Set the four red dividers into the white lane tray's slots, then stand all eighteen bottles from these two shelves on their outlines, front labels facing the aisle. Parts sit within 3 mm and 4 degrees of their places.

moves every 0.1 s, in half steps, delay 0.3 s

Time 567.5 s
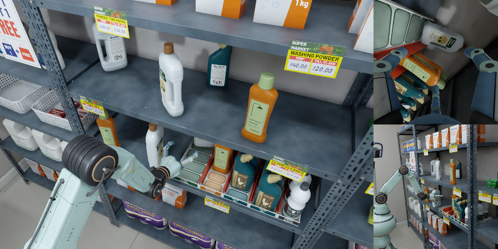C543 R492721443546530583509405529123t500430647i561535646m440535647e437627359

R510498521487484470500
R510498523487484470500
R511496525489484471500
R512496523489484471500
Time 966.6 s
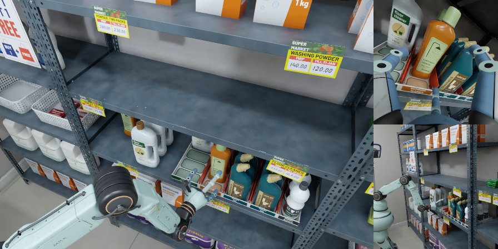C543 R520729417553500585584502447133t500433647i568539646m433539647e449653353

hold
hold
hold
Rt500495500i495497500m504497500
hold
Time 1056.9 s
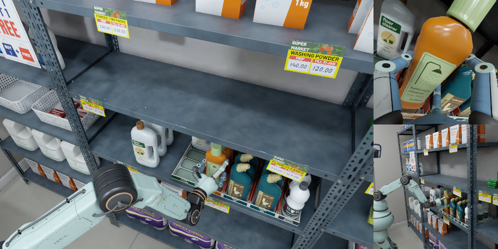C543 R528720427551498586586500449091t500446648i542532647m456530647e447652355

hold
hold
hold
hold
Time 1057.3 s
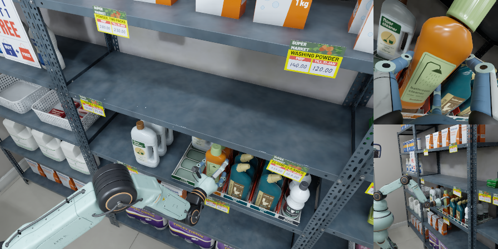C543 R528720427551498586586500449091t500446648i542532647m456530647e447652355

R498496500
hold
hold
hold
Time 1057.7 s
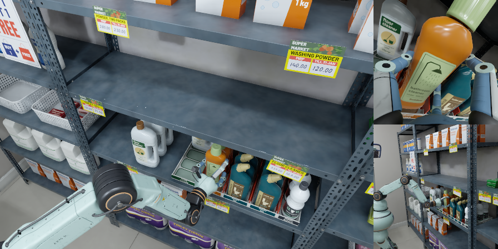C543 R528720427551498586586500449091t500446648i542532647m456530647e447652355

R500508502500498500500
R501518506
R501522506498498502500
R501520506
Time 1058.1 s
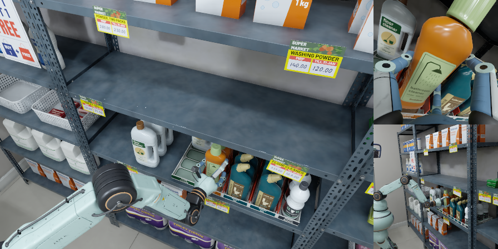C543 R528720427551498586586500449091t500446648i542532647m456530647e447652355

R500518504498498500500
R500518502
hold
R500500500
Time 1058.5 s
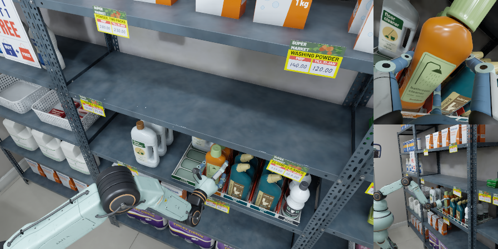C543 R528725429550500587587500450091t500446648i542532647m456530647e449656356

hold
hold
hold
hold
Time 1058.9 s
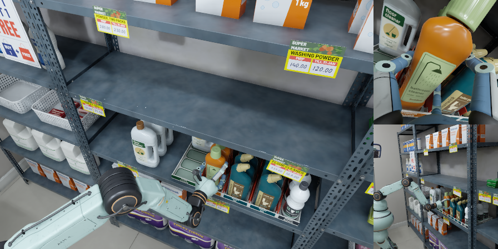C543 R528727429549500587587499451091t500446648i542532647m456530647e450658356

hold
R498500498
R496502498
R498504498
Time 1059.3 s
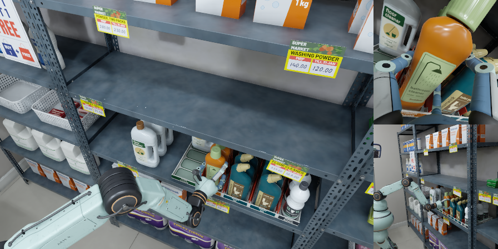C543 R528727429549500587587499451091t500446648i542532647m456530647e450658356

hold
R500500498
hold
R498500500
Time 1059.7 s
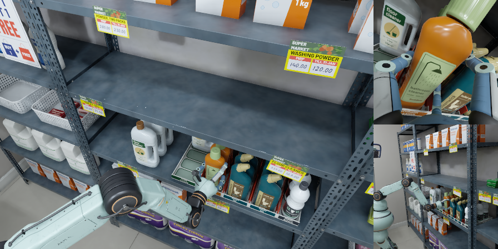C543 R528728429549500587587499451091t500446648i542532647m456530647e450658356

R498500500500502502500
hold
R498498500500500500500
R500498500t500489499i510506500m490506500
